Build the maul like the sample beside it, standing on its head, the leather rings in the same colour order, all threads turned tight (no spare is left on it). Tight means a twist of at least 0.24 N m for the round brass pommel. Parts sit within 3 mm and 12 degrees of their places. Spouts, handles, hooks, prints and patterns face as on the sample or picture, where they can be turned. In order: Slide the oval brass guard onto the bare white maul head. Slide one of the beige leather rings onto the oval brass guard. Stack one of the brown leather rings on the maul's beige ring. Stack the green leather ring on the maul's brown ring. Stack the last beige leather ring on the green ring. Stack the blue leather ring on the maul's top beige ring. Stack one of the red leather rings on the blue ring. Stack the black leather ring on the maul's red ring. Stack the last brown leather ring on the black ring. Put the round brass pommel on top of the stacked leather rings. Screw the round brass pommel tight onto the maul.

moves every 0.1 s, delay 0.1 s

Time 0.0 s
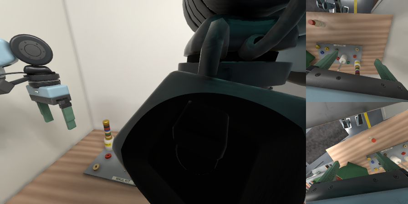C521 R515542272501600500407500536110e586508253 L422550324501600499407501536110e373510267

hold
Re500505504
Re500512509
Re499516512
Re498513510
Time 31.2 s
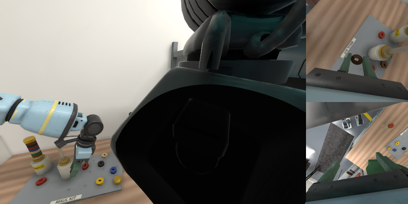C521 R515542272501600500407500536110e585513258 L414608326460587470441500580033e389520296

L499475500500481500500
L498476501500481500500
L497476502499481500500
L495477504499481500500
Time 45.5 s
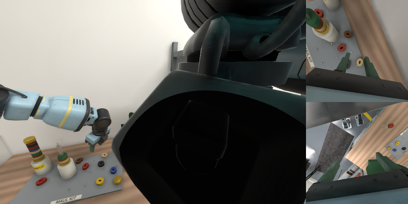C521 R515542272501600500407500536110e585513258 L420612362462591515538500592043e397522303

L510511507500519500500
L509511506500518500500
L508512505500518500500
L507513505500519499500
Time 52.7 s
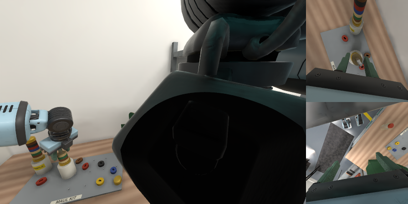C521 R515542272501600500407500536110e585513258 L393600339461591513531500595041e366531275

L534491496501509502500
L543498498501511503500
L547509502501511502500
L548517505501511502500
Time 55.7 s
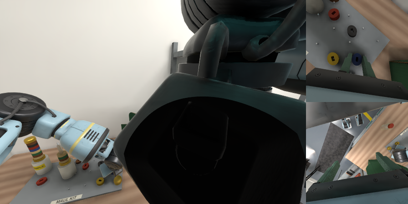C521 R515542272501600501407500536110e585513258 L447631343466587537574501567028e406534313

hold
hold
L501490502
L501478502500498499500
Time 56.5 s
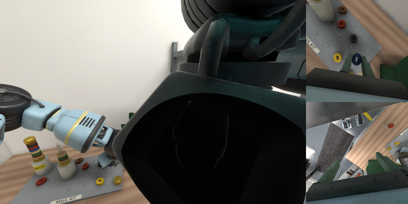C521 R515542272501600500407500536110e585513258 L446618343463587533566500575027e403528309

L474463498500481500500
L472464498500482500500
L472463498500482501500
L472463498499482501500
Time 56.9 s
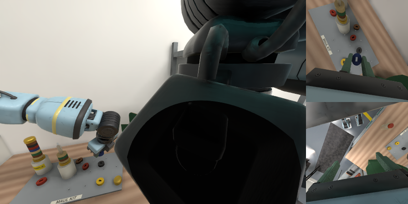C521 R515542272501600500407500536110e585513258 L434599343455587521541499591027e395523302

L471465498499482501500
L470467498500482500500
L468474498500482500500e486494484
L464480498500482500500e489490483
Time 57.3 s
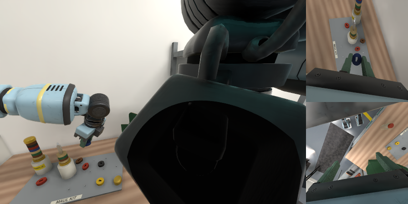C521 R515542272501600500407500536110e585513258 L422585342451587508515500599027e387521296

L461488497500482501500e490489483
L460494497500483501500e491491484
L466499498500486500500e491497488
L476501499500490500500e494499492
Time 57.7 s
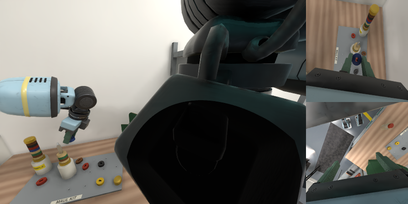C521 R515542272501600500407500536110e585513258 L407580341450587496492500600027e382517288

L487501499e498498496
hold
hold
L501500500500500500500
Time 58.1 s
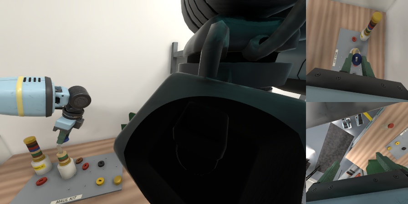C521 R515542272501600500407500536110e585513258 L400580340451587492483500599027e380516286

hold
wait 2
L491499499500499500500
L483499497500498500500e493501492
L483501497500498500500e495497491
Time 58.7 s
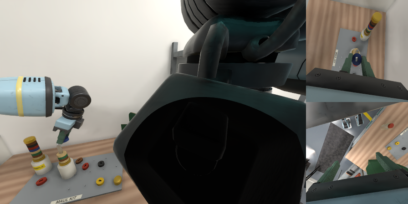C521 R515542272501600500407500536110e585513258 L400580340451587491483500598027e380517285

L488501498e498496494
L493501499
L496503499500499500500
L498507500
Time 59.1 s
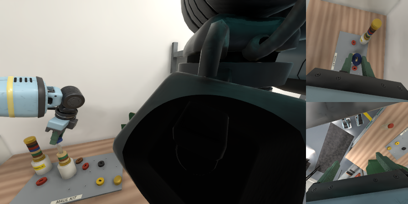C521 R515542272501600500407500536110e585513258 L394580339451587490480500598027e378516282

L499511500
L500514500
L500516500
L500517500
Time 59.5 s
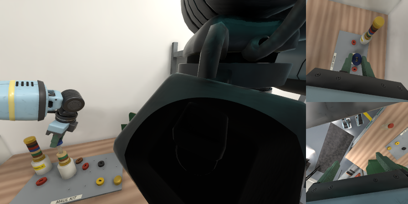C521 R515542272501600500407500536110e585513258 L393584339451587490480500598027e377518283

L500518500
L500519500
L500519500
L500514500
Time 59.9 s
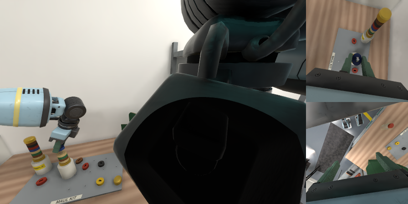C521 R515542272501600500407500536110e585513258 L393592339451587490480500598027e377520285

L500509500500500500512
hold
L501501500
L501500500
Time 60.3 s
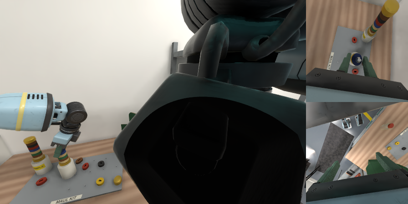C521 R515542272501600500407500536110e585513258 L393597339451587490479500598035e377522286

hold
hold
L501495500500497499505
L503491501500492499500
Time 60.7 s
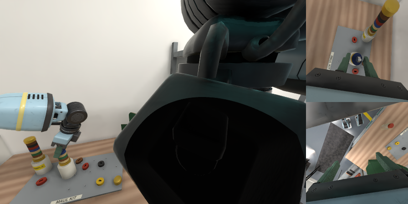C521 R515542272501600500407500536110e585513258 L393597339451587489479500598040e378522286

L507497505501488498500
L513509507501484497500
L517521509501483497500
L519529511501483498500
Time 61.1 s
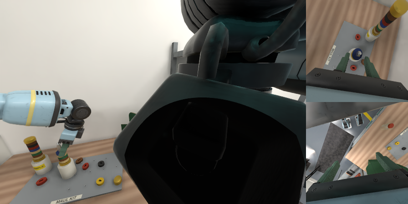C521 R515542272501600500407500536110e585513258 L397598341457588481460500592044e381521290

L520534511501482497500
L519535510501482497500
L517536508502483497500
L514534507502484498500
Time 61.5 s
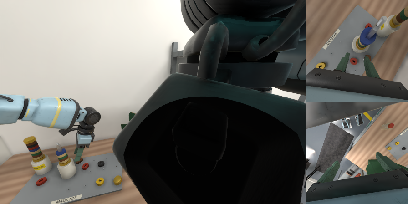C521 R515542272501600500407500536110e585513258 L405612346466590472438500578044e390525300

L508528504502487498500
L503521502502490498500
L501511501
hold
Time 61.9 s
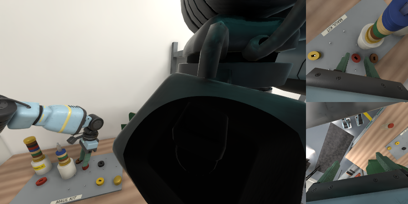C521 R515542272501600500407500536110e585513258 L408622347473591469425500567044e393531305

L501500500500500500500
hold
hold
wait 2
L499507500
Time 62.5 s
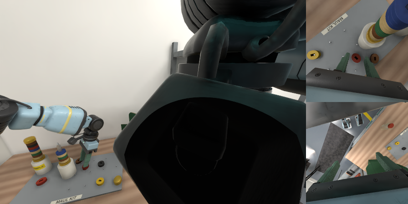C521 R515542272501600500407500536110e585513258 L408623347473591469424500565044e394532305

L499515501
L499518501
L500516500
L500509500
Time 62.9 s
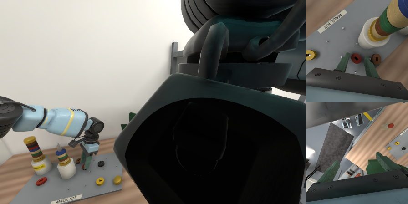C521 R515542272501600500407500536110e585513258 L408627347473591469424500566044e395534307

L500503500
hold
L500501500500500500476
hold
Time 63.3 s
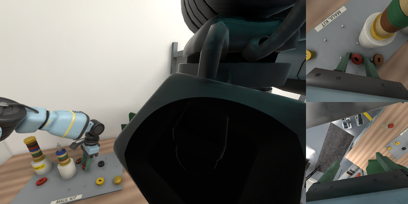C521 R515542272501600500407500536110e585513258 L408631347473591469425500566044e395535308

hold
hold
hold
hold
L499489500500502500500
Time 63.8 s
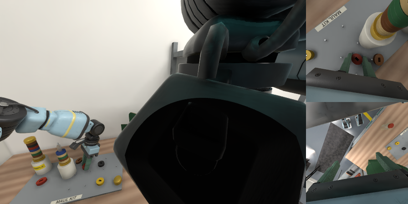C521 R515542272501600500407500536110e585513258 L408631347473591469425500566032e395535308

L499478500500505500500
L500473500500510500500
L500475499500516500500
L499476499500519500500
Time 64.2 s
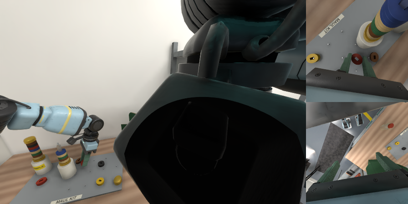C521 R515542272501600500407500536110e585513258 L408622347470591472432500573031e393531305

L498476498500519501500
L497477497500519501500
L497477497500520500500
L497477496500519500500
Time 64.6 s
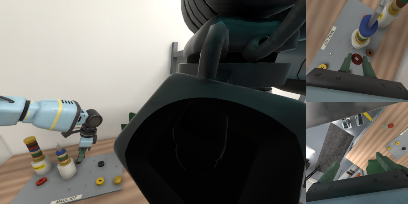C521 R515542272501600500407500536110e585513258 L407612346463591482456500590031e390526300

L497477496500519500500
L496478496500519501500
L496478496500519501500
L496477496500519500500
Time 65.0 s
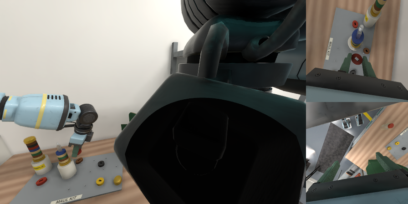C521 R515542272501600500407500536110e585513258 L406603345460591492480500598031e384522294

L496477496500519500500
L496478495500519501500
L496478496500519501500
L496478496500519500500e486501481
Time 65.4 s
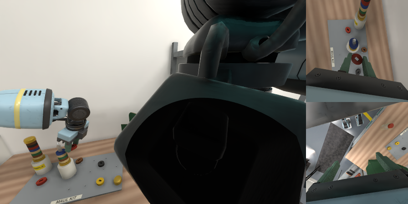C521 R515542272501600500407500536110e585513258 L405592343460591505512500599031e377522286

L495479495500519500500
L494481493500519501500
L493483492500519501500
L492486492500518500500
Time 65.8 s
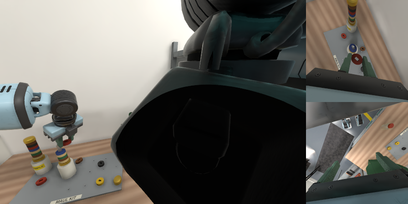C521 R515542272501600500407500536110e585513258 L402583340463591517540500592031e370524277

L492489491500518500500
L492495491499515501500e486516483
L494499492500511501500e493499483
L496500495500506500500e497493487
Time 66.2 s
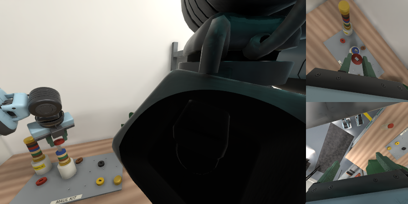C521 R515542272501600500407500536110e585513258 L399580337468591525561500579031e363533270

L499500498
hold
hold
hold
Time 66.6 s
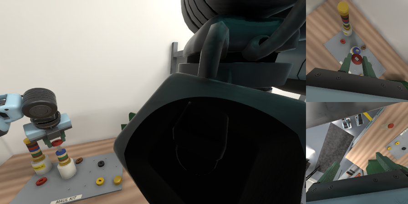C521 R515542272501600500407500536110e585513258 L399580336469591526564500577031e362532266

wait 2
L494500505
L488501510
L488501510
L492502507
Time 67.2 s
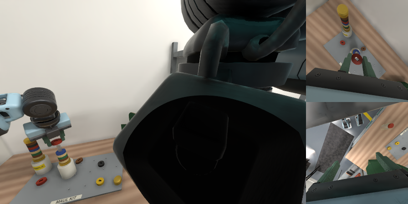C521 R515542272501600500407500536110e585513258 L396580338469591526564500577031e362532266

L495502504
L498503502
L499506501
L500511500
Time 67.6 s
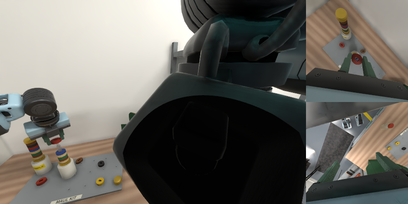C521 R515542272501600500407500536110e585513258 L394581340469591526564500577031e361533266

L500514500
L500516500
L500518500
L500519500
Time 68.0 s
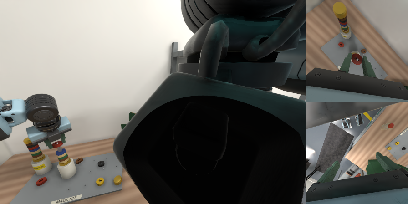C521 R515542272501600500407500536110e585513258 L393586340469591526564500577031e361534266

L500517500
L500512500500500500512
L500506500
hold
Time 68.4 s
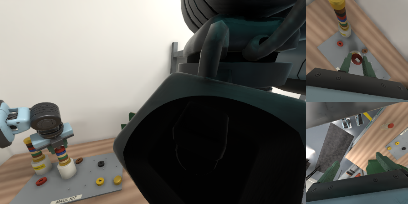C521 R515542272501600500407500536110e585513258 L394594340469591526564500577037e361535267

hold
hold
hold
L508494495500499501500
L515490491501499501500
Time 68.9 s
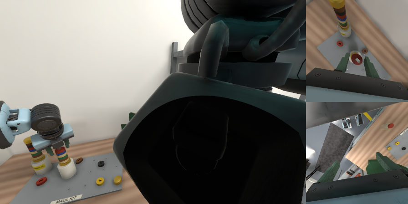C521 R515542272501600500407500536110e585513258 L394594340469591526564500577043e361535267

L517495493501499501500
L516501499501499501500
L513505502
L512506503501498501500
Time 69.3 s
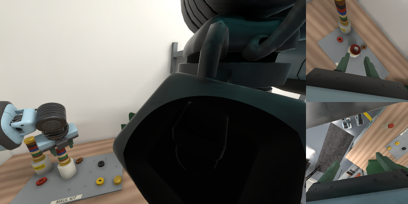C521 R515542272501600500407500536110e585513258 L401592338467590527563500578043e361540271

L513505502
L515506503
L519512508501499501500e521458517
L525522514501498501500e535451528
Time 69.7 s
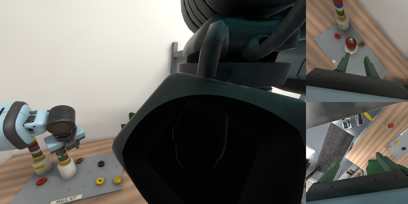C521 R515542272501600500407500536110e585513258 L407595339465590527561500579043e365538276

L529529519501498502496e542462537
L532533521501498501500e546480542
L531536521502498501500e545492541
L529538519502498501500e544503539
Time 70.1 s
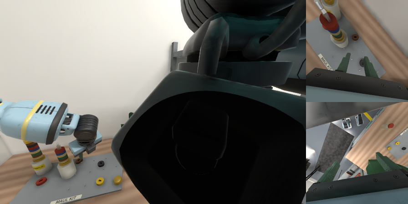C521 R515542272501600500407501536110e585513258 L419608347461588527558501581039e382522291

L523537515501498501500
L513531509501499501500
L505521504501499501500
L501509501
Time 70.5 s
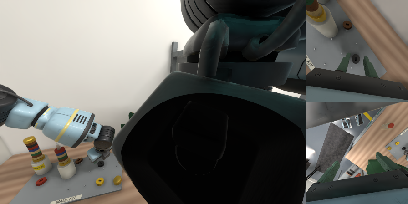C521 R515542272501600500407500536110e585513257 L427621352459587527556501583039e398525305

hold
hold
hold
hold
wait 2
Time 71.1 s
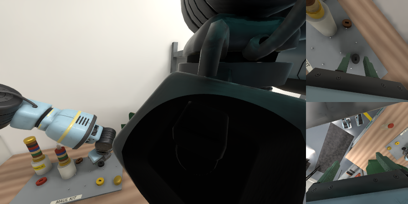C521 R515542272501600500407500536110e585513258 L427623352458587528556500583039e399526306

L499508500
L498515501
L498518501
L500515501
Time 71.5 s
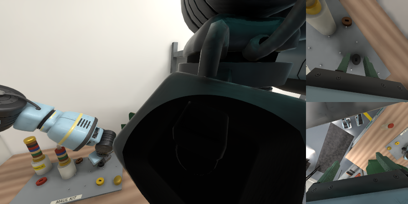C521 R515542272501600500407500536110e585513258 L427627352458587528556500583039e400527307

L500509500
hold
hold
L500501500500500500476
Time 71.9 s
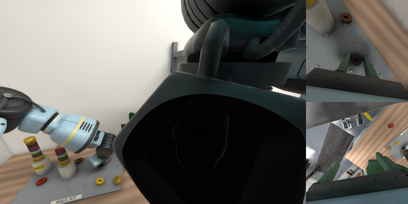C521 R515542272501600500407500536110e585513258 L427630352458587528556500583039e401529309

hold
hold
hold
hold
hold
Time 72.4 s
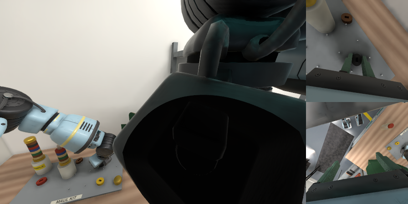C521 R515542272501600500407500536110e585513258 L427630352458586527556501583027e401529309

L500490501
L500477501501498499500
L497463499500492499500
L494454497500486500500
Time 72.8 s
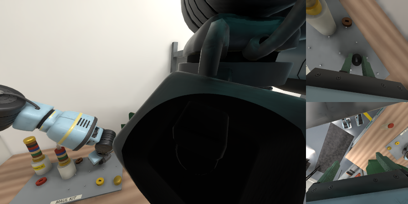C521 R515542272501600500407500536110e585513258 L426624352458587527554500584027e400527307

L489450494500483501500
L484451492499482501500
L480452491499482500500
L479453491500482500500
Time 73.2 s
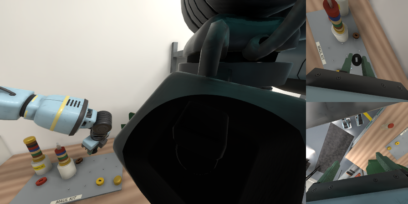C521 R515542272501600500407500536110e585513258 L422606350453587517535500594027e395519300

L478455490500482500500e485491482
L476458489500482501500e486493483
L472467487499482501500
L469477486499483501500
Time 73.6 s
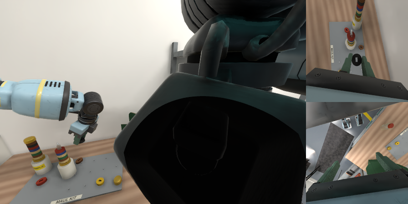C521 R515542272501600500407500536110e585513258 L413586346451587505509500600027e388514292

L471489487500486500500
L477497490500490500500
L488500494500495501500
hold
